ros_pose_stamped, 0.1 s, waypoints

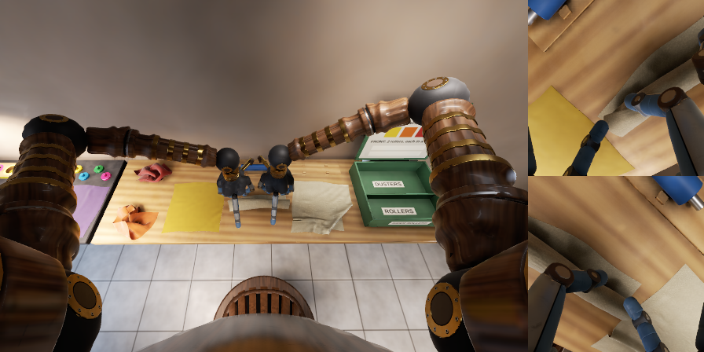R 563 -53 62, 9 1 -100, -11 -99 -1, 40, tips 0 -29 178, 146 0 157, 0 30 179, -146 0 158. L 551 121 61, 9 0 -100, 10 -99 1, 40, tips 0 30 179, 146 0 157, 0 -29 179, -146 0 157. Base. Head 0 56. Camera 110 1 872, 55 0 -83, 0 -100 0
right_pose: {position: {x: 0.5628, y: -0.0529, z: 0.0618}, orientation: {x: -0.998, y: 0.054, z: -0.044, w: 0.005}}
right_gripper: {position: 0.0397}
right_thumb: {thumb_x: 0.0000, thumb_y: -0.0293, thumb_z: 0.1783}
right_index: {index_x: 0.1458, index_y: 0.0000, index_z: 0.1575}
right_middle: {middle_x: -0.0003, middle_y: 0.0300, middle_z: 0.1786}
right_ring: {ring_x: -0.1457, ring_y: 0.0005, ring_z: 0.1579}
left_pose: {position: {x: 0.5508, y: 0.1206, z: 0.0608}, orientation: {x: 0.998, y: 0.051, z: 0.044, w: 0.004}}
left_gripper: {position: 0.0397}
left_thumb: {thumb_x: 0.0000, thumb_y: 0.0299, thumb_z: 0.1790}
left_index: {index_x: 0.1458, index_y: 0.0000, index_z: 0.1575}
left_middle: {middle_x: -0.0002, middle_y: -0.0294, middle_z: 0.1790}
left_ring: {ring_x: -0.1464, ring_y: 0.0000, ring_z: 0.1570}
base: {forward: 0.0000, left: 0.0000, turn_left: 0.000}
head: {pan: -0.001, tilt: 0.978}

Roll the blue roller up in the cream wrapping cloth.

right_pose: {position: {x: 0.5125, y: -0.0519, z: 0.0597}, orientation: {x: -0.997, y: 0.059, z: -0.043, w: 0.005}}
right_gripper: {position: 0.0411}
right_thumb: {thumb_x: 0.0000, thumb_y: -0.0298, thumb_z: 0.1792}
right_index: {index_x: 0.1453, index_y: 0.0000, index_z: 0.1578}
right_middle: {middle_x: -0.0003, middle_y: 0.0297, middle_z: 0.1785}
right_ring: {ring_x: -0.1460, ring_y: 0.0006, ring_z: 0.1576}
left_pose: {position: {x: 0.5122, y: 0.1193, z: 0.0593}, orientation: {x: 0.998, y: 0.054, z: 0.040, w: 0.005}}
left_gripper: {position: 0.0407}
left_thumb: {thumb_x: 0.0000, thumb_y: 0.0298, thumb_z: 0.1790}
left_index: {index_x: 0.1453, index_y: 0.0000, index_z: 0.1578}
left_middle: {middle_x: -0.0002, middle_y: -0.0288, middle_z: 0.1790}
left_ring: {ring_x: -0.1462, ring_y: 0.0001, ring_z: 0.1576}
base: {forward: 0.0000, left: 0.0002, turn_left: 0.000}
head: {pan: 0.006, tilt: 0.976}
